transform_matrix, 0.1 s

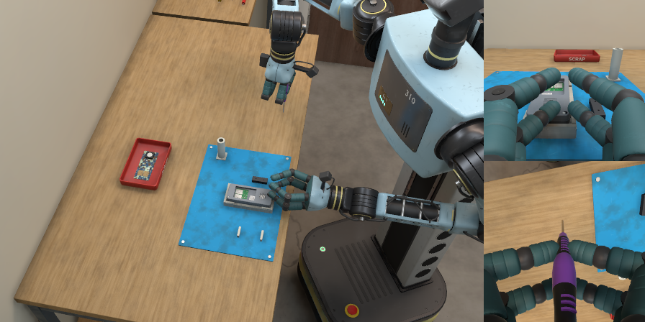R 315 -221 151, 4 2 -100, 62 78 4, 3, tips 18 -10 107, 19 9 108, -19 5 109, -19 -5 109. L 389 -24 51, 87 -48 5, -48 -87 0, 6, tips 19 11 131, 19 -11 131, -19 -12 131, -19 11 131. Base. Camera 707 680 1135, -19 -59 -79, -95 31 0
right matrix: -0.782 0.622 0.044 0.315 0.623 0.782 0.017 -0.221 -0.024 0.040 -0.999 0.151; gripper: 0.003; thumb: 0.018 -0.010 0.107; index: 0.019 0.009 0.108; middle: -0.019 0.005 0.109; ring: -0.019 -0.005 0.109
left matrix: -0.047 -0.484 0.874 0.389 0.024 -0.875 -0.484 -0.024 0.999 -0.002 0.052 0.051; gripper: 0.006; thumb: 0.019 0.011 0.131; index: 0.019 -0.011 0.131; middle: -0.019 -0.012 0.131; ring: -0.019 0.011 0.131
base: 0.000 0.000 0.000

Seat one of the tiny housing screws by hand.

right matrix: -0.782 0.622 0.043 0.315 0.623 0.782 0.016 -0.221 -0.024 0.040 -0.999 0.151; gripper: 0.000; thumb: 0.018 0.000 0.100; index: 0.026 -0.006 0.093; middle: -0.019 -0.013 0.092; ring: -0.019 0.013 0.092
left matrix: -0.045 -0.484 0.874 0.389 0.024 -0.875 -0.484 -0.024 0.999 -0.001 0.051 0.047; gripper: 0.005; thumb: 0.019 0.010 0.131; middle: -0.019 -0.010 0.131; ring: -0.019 0.012 0.131
